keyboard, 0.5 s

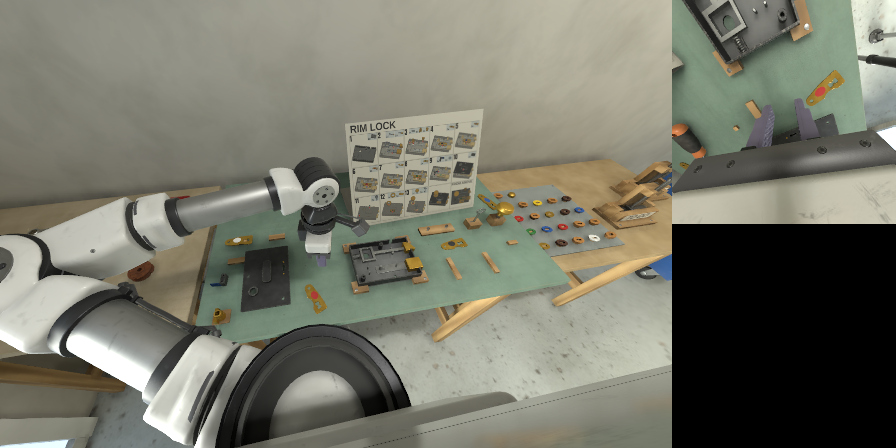R -32 464 292, 0 100 0, -4 0 -100, 30. Base. Head -10 50. Camera 550, 0 76 64, 100 0 0

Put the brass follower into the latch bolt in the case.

> a115 r6 s57 e16
